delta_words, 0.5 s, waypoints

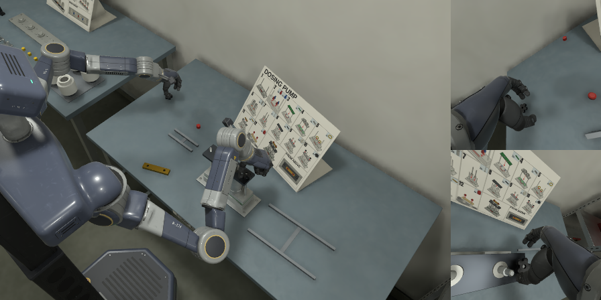R 87 1069 726, -14 99 -5, 94 15 31, 64, tips 7 3 124, 24 82 125, 7 83 125, -10 40 66, -21 39 59. L -231 1138 1185, 0 100 0, -53 0 -85, 44, tips 15 -17 124, 24 -76 125, 6 -76 125, -10 -40 66, -21 -39 60. Base. Camera 2123, 0 79 61, 100 0 0

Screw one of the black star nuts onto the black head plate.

R right 26 down 1 away 10 tipaway 0 close 5t511506501i500499500m500500500r500500500l500500499 L right 1 down 1 cw 1 close 1t500500500i500500500m500500500r500500500l500500500 B500500500
